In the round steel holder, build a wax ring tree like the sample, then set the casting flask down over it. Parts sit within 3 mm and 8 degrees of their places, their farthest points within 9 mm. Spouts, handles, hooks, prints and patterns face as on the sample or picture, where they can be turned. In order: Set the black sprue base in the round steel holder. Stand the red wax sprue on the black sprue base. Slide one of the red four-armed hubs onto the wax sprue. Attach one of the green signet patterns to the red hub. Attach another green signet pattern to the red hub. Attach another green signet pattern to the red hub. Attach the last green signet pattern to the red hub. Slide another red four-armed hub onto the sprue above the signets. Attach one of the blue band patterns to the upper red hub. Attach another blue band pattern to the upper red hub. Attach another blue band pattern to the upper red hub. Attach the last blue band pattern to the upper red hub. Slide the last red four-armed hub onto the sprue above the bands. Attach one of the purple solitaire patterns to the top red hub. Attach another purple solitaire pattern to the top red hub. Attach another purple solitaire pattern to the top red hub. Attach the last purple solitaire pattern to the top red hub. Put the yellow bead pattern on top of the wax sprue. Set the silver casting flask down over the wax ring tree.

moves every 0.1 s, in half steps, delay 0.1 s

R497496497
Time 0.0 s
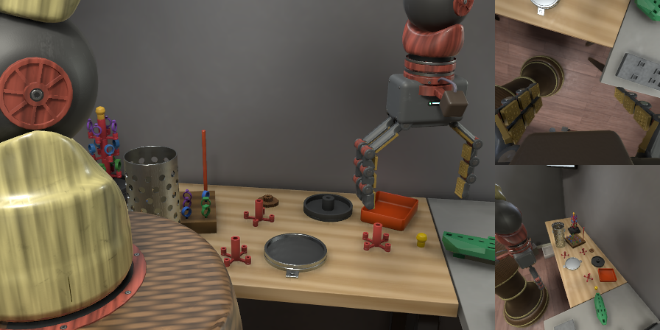C522 R558591433500600500599501514132e502441397

B503498500
B511494500
B521490500
B529486500
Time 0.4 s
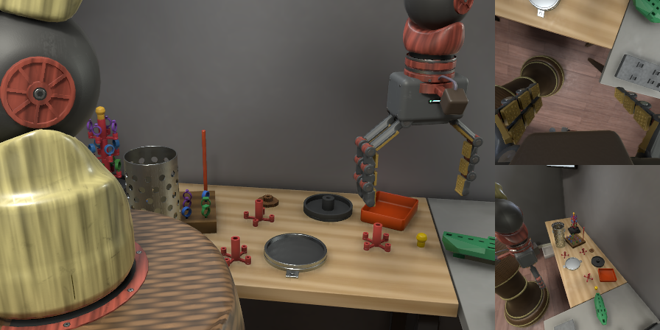C522 R560591436500600500599500514132e504441402

B533484500
B532484500
B527486500
B518490500
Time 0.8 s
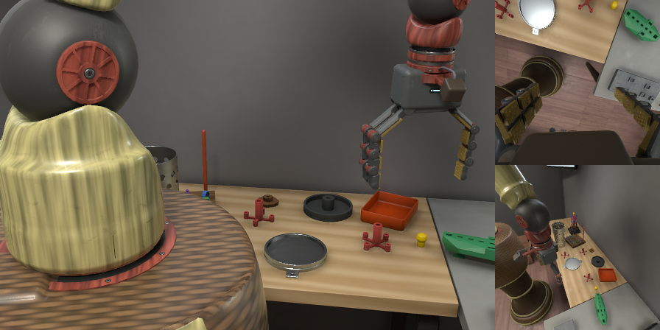C522 R565592453499600499599501514132e509441416

hold
hold
hold
R499498502
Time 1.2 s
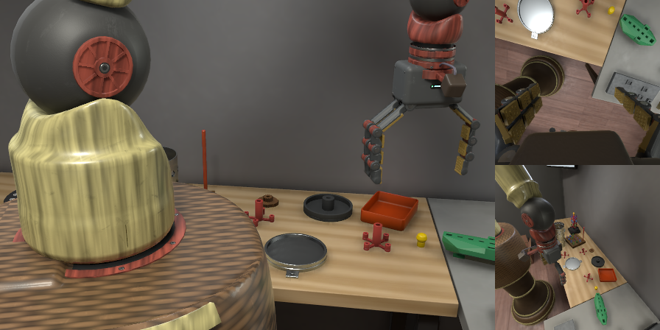C522 R565591452500600500599500514132e509440417

hold
hold
hold
hold
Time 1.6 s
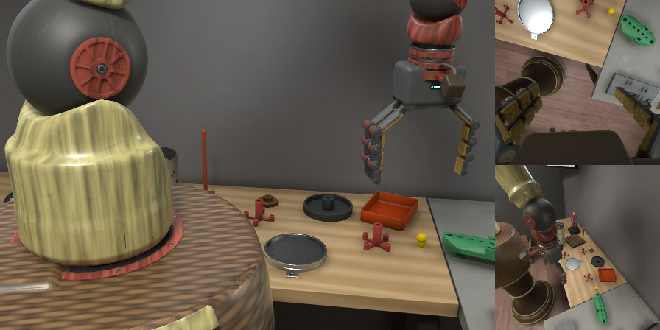C522 R566592454499600499599501514132e510441418

hold
R493488516500500500460
R488482541500500500460
R484474565500500500460
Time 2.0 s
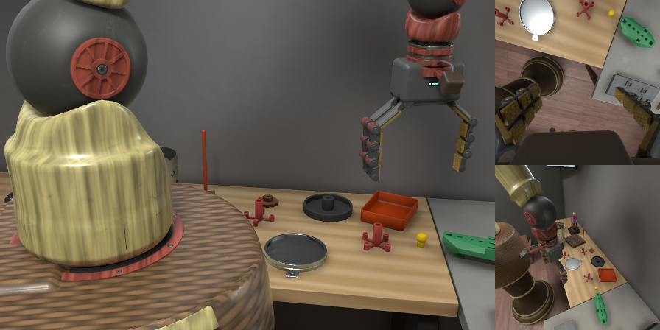C522 R564590458499600499599501514132e508441420

R481470581
R478466589
R476464592502500501460
R478462593503500499460
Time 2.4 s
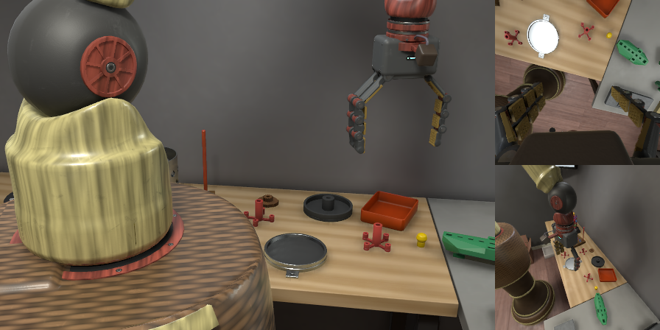C522 R560583477500600499599501514115e504441427

R478462593503500499460
R477466595502500501460
R477464597502498501460
R477464595502498501465
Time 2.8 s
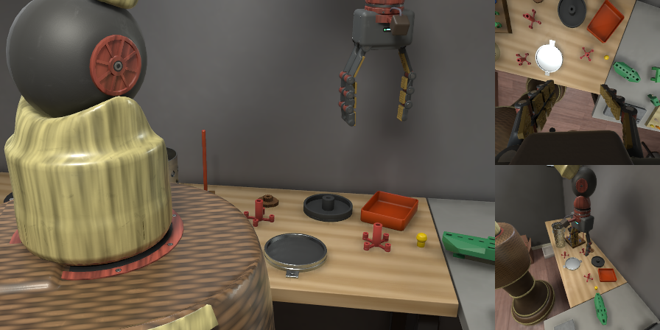C522 R556576499500600499599500514078e501443436

R477464595
R477464595
R477464595
R476464592
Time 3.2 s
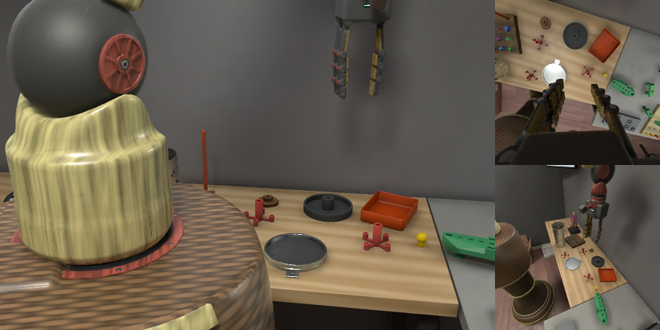C522 R552569521500600499599500514052e500447446

R476466592
R478468589
R481470581
R483478563504500500500
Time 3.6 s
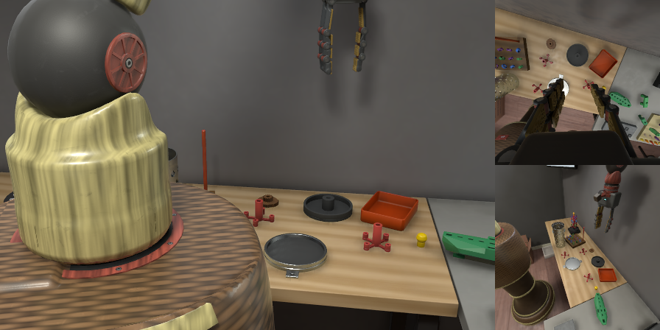C522 R547563541500600499599500515052e499454456

R487486544
R493490521
hold
R498496495
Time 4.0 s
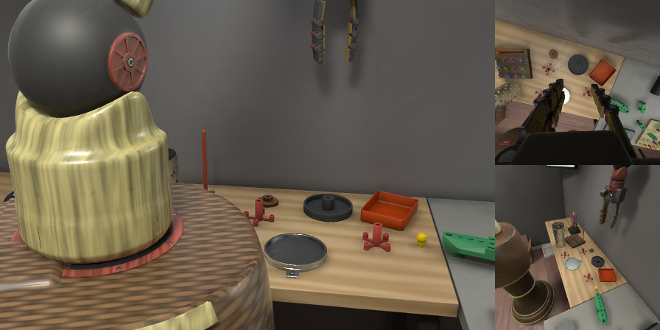C522 R546561548500600500599500514052e498456459

R498498495500500500500
hold
hold
R496500498
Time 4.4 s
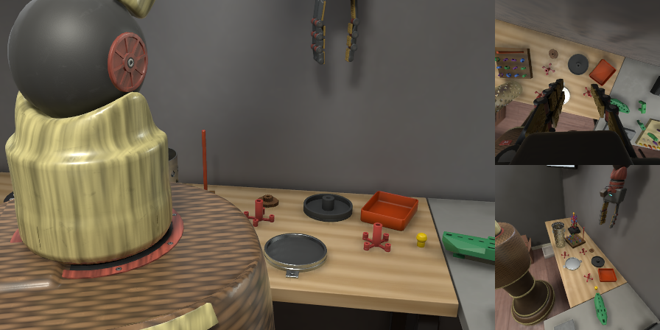C522 R546561547500600500599500514052e498456459

R497506497e504522511
R498516495e504532511
R498524495e504540511
R499530497e504544511
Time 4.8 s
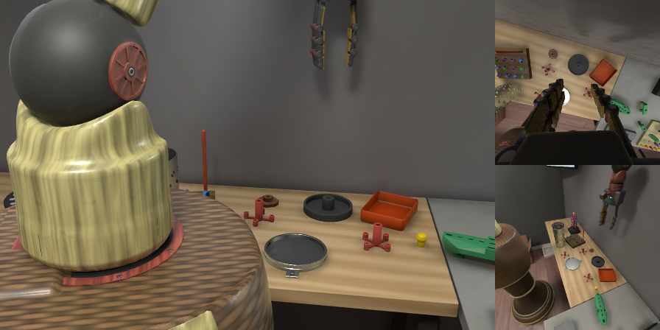C522 R546565547500600500599500514052e498460459

R499538497e504548511
R497540497e504550511
R497538497e504550511
R497534497e502548510
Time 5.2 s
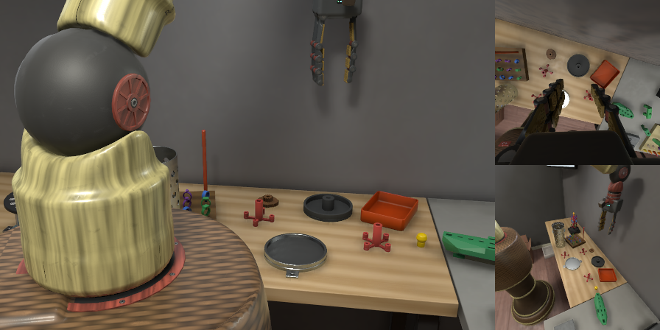C522 R546575547500600500599500514052e499468460

R497532497e504548511
R499530497e502546510
R499530497e504546511
R499530497e502546510
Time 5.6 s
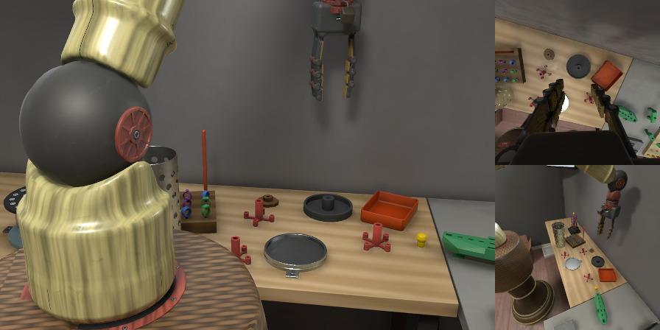C522 R546583547500600500599500514052e499476460

R497530497e502546510
R497530497e502546510
R497532497e502546510
R497530497e502546510
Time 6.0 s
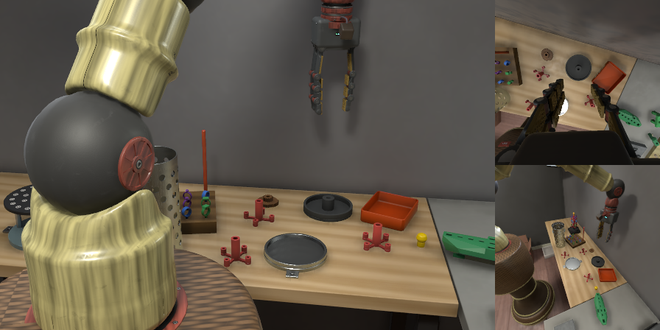C522 R546591547500600500599500514052e499484460

R499530497e502546510
R498528499e502546510
R499532497e504546511
R497530497e502544510
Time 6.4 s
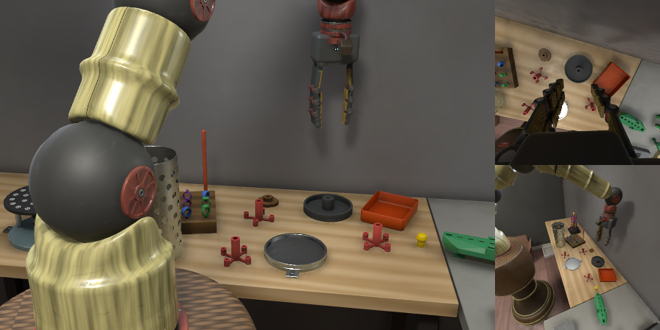C522 R546598547500600500599500514052e499492460

R497532497e503544508
R497528497e503544508
R499530497e502546510
R499528497e503546508
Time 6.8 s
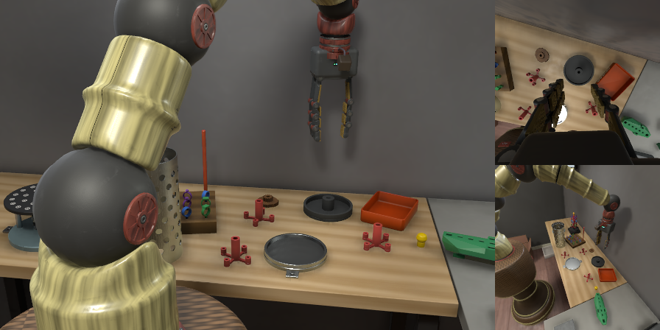C522 R546605547500600500599500514052e499499460

R499532497e503546508
R497532497e502546510
R497532497e502546510
R497530497e502546510
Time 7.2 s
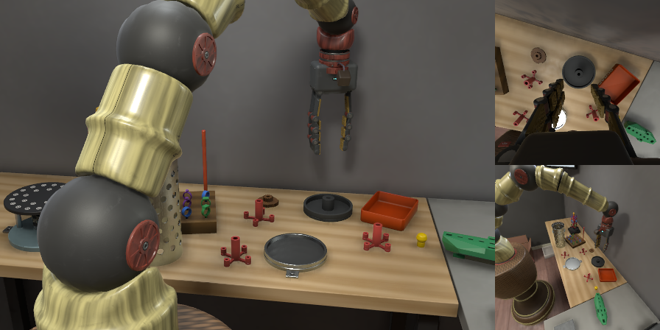C522 R546613547500600500599500514052e499507460

R499530497e503546508
R499532497e502546510
R499532497e502544510
R498528499e502542510
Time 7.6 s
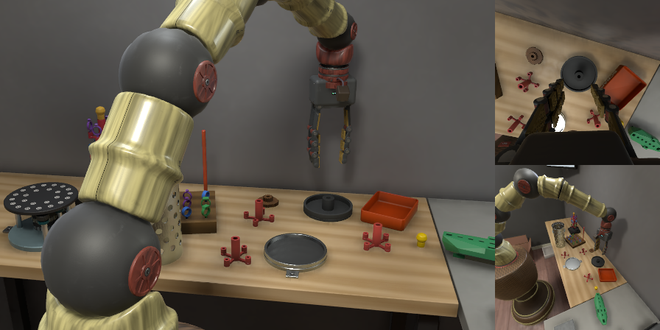C522 R546621547500600500599500514052e499515460

R496526498e503542508
R497530497e503544508
R497532497e503544508
R499528497e503542508
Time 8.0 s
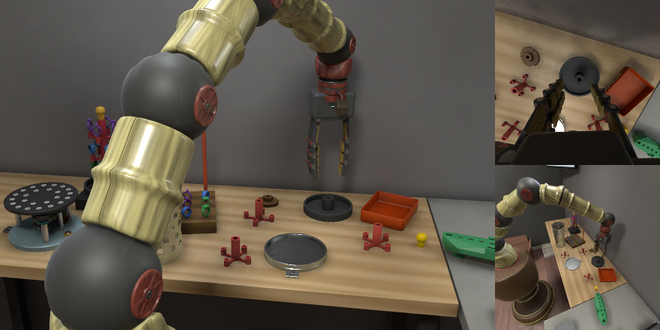C522 R546628547500600500599500514053e499522460

R499526497e503542508
R499528497e503544508
R499528497e503544508
R499520497e501540507
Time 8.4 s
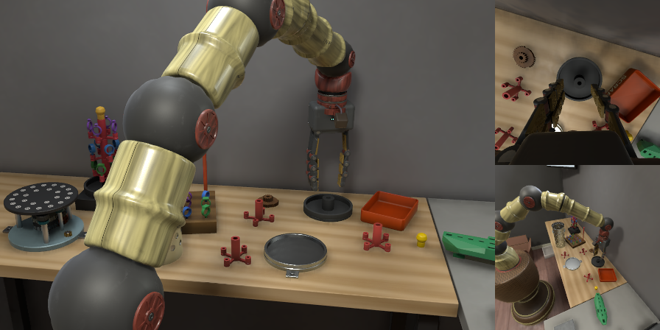C522 R546635547500600500599500514052e499529460

R497512497e502532505
hold
hold
hold
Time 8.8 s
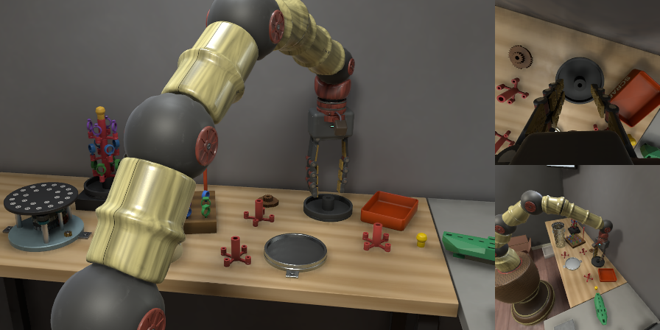C522 R546637547500600500599500514052e498532459

hold
R502510501
R504522502
R504530500500502500500
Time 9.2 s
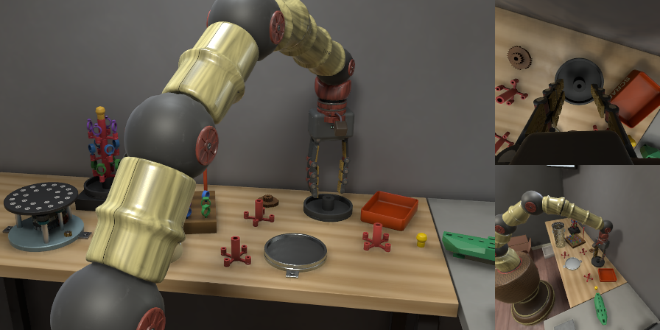C522 R546640548500600500599500514052e499534460

R503530499
R501528498
R499524497
R499512497
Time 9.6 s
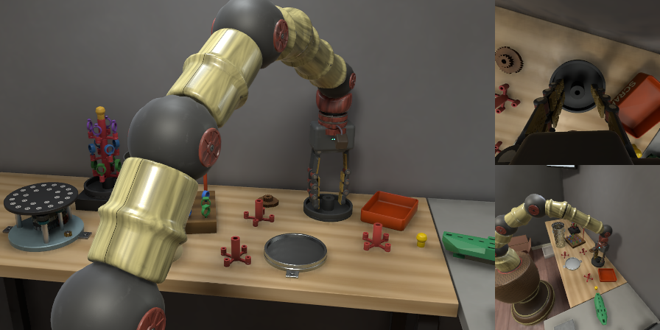C522 R547647548500600500599500514052e500536462

hold
hold
R497496497500500500469
hold
hold
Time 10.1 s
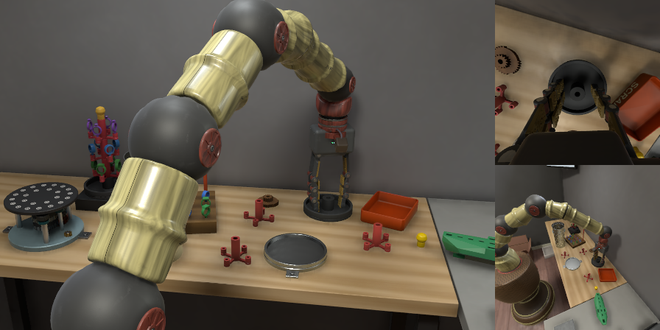C522 R547647548500600500599500514052e500537462

hold
hold
hold
hold
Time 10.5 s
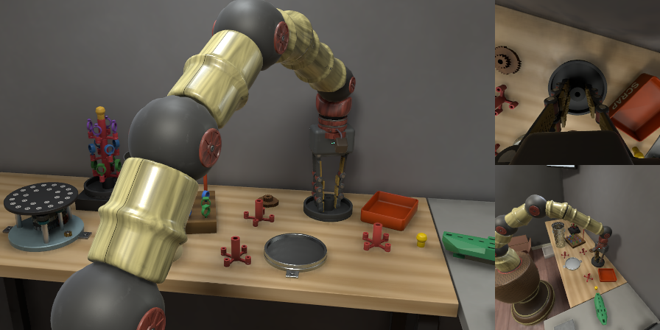C522 R547647548500600500599500514027e500537462

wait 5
R497492497
hold
hold
hold
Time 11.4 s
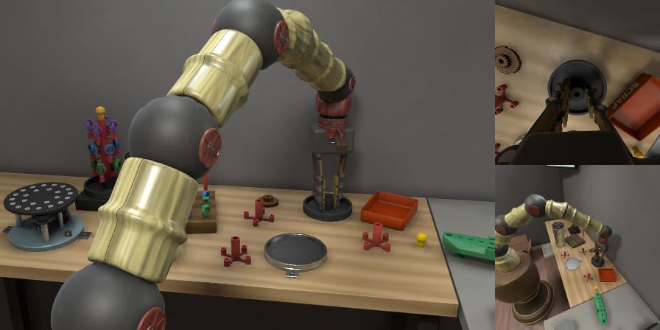C522 R547647548500600500599500514026e500536462

R497478492
R492464483
R481460465
R470468445
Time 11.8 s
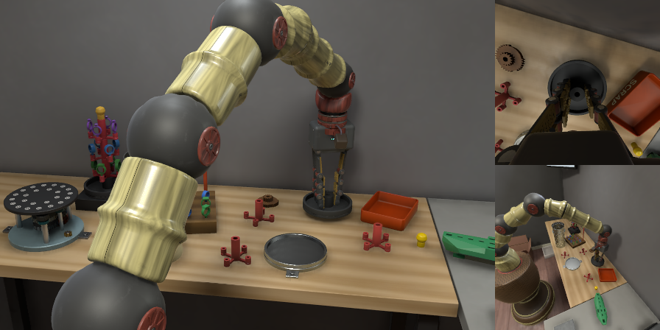C522 R546643546500600500599500514026e498531458

R462472428
R458474418
R456476412
R457480411
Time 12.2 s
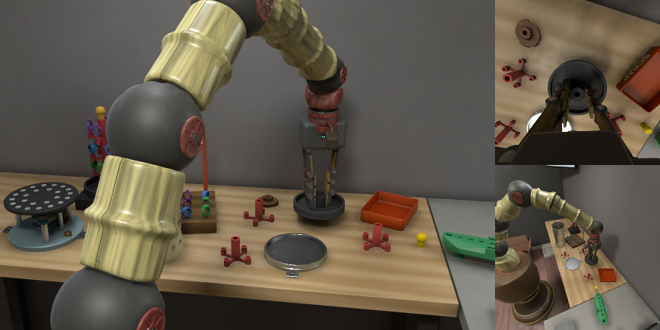C522 R538637530500600501599500514026e491518445

R457486409
R457490409
R459494414
R464498423
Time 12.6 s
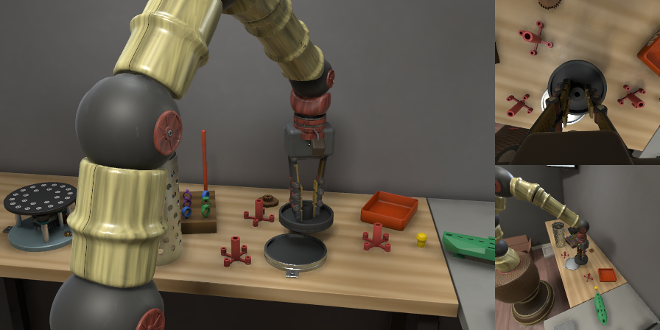C522 R528635510500600501599500514026e484509430

R472504439
R479510458
R487516479
R494522493
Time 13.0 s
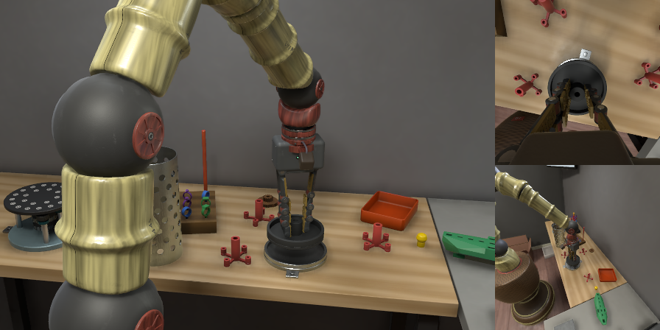C522 R523637499500600500599500514026e481506425

R499514497
R499502497
hold
hold
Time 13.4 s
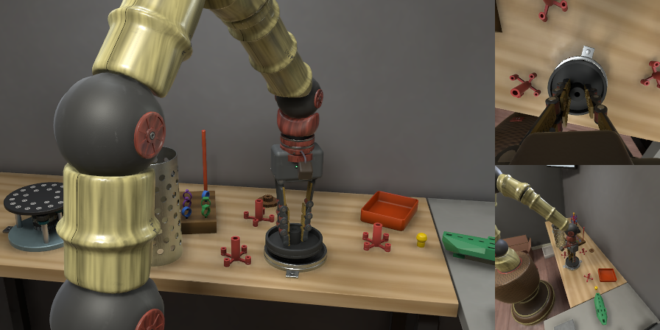C522 R523640499500600500599500514026e482507426

R503498499
R505502498
R503506497
R501506498501500498500
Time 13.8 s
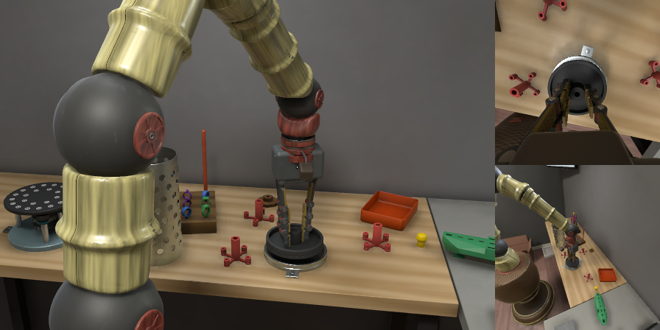C522 R524641499500600500599500514026e482508427

R499506497
R496506498
R498508499
R499508497
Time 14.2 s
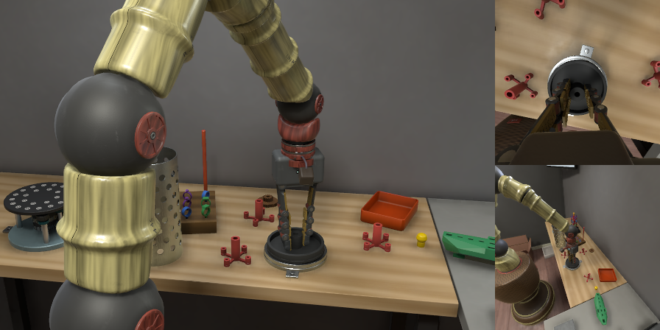C522 R524643499500600500599500514026e483508428

R499504497
hold
hold
R497498497500500500513
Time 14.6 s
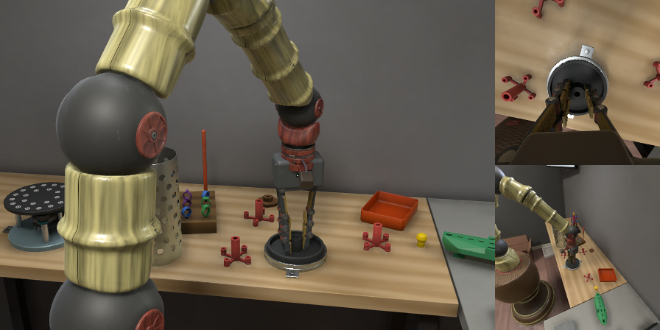C522 R524645499500600500599500514026e483509428

hold
R499496497
hold
hold
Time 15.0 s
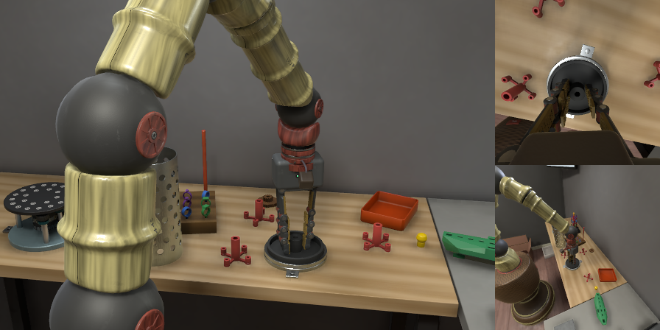C522 R524645498500600500599500514038e483509428

hold
hold
hold
R498476499
R496456500
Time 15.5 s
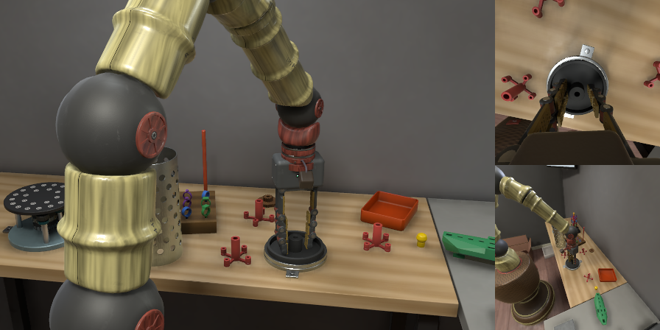C522 R524643499500600500599500514040e483508427

R480450515
R462458531502498501500
R444464552512496503500
R434466565523494503496
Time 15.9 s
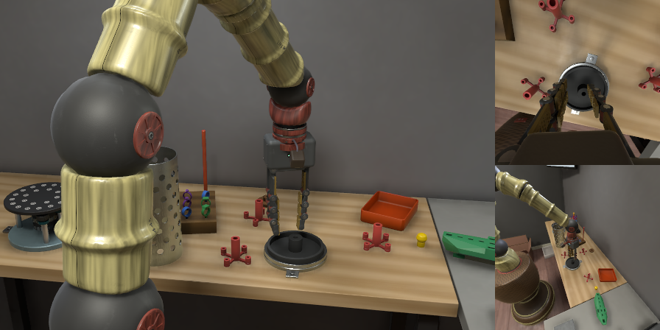C522 R516635506499600504599500515040e478506425

R428466569529492504500
R425466570530490507500
R424468571532490508500
R424470573532490508500
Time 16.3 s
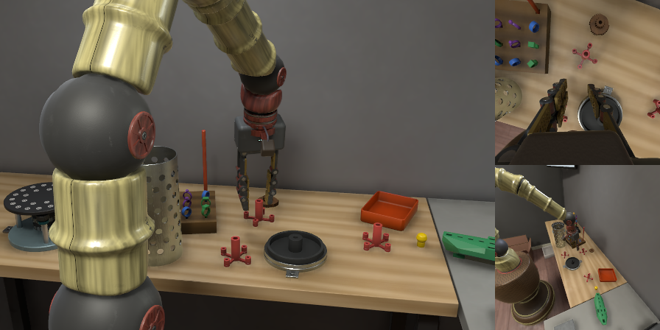C522 R501628522495597524598499521038e472504422

R424472573531490509500
R425474574531490509500
R429478571531490509500
R438482566527490508500
